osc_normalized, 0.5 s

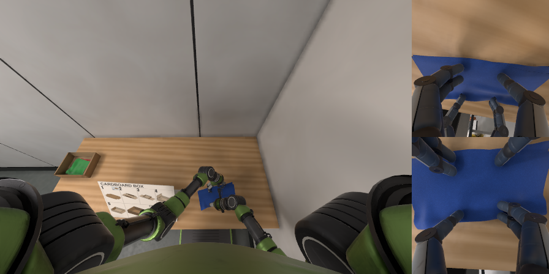R 258 -90 23, 23 0 -97, 20 -98 5, 60, tips 0 -39 145, 12 38 147, -12 38 147. L 343 -74 22, -23 0 -97, 19 -98 -5, 60, tips 0 39 146, 12 -37 147, -12 -38 146. Base. Camera 103 -1 1020, 56 0 -83, -1 -100 0

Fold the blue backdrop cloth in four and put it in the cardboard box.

[0.003, -0.003, -0.015, 0.000, 0.000, 0.000, 0.05, 0.000, 0.000, 0.000, 0.000, 0.000, 0.000, 0.000, 0.000, 0.000, -0.004, 0.000, -0.026, 0.000, 0.000, 0.000, 0.04, 0.000, 0.000, 0.000, 0.000, 0.000, 0.000, 0.000, 0.000, 0.000, 0.000, 0.000, 0.000]
